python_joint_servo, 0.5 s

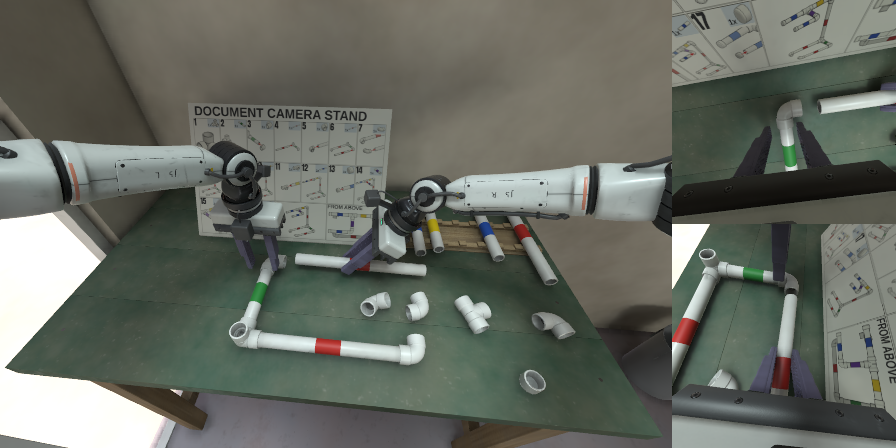R joints 88 42 -112 90 -69 39 -40, 529 -111 35, 15 52 -84, 96 -28 0, 26. L joints 97 12 -119 66 -72 68 33, 552 85 51, 0 0 -100, -28 -96 0, 46. Torso joints 385. Base. Head -10 44. Camera 151 -14 538, 71 -12 -69, -17 -98 0
right.servo_j([1.531, 0.739, -1.953, 1.564, -1.212, 0.673, -0.696])
right.gripper.move(0.026)
left.servo_j([1.689, 0.204, -2.075, 1.161, -1.251, 1.187, 0.585])
left.gripper.move(0.046)
torso.move(0.385)
base.move(0.000, 0.000, 0.000)
head.move(-0.174, 0.767)

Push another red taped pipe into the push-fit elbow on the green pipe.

right.servo_j([1.531, 0.739, -1.953, 1.564, -1.212, 0.673, -0.695])
right.gripper.move(0.000)
left.servo_j([1.627, 0.184, -2.092, 1.125, -1.279, 1.140, 0.583])
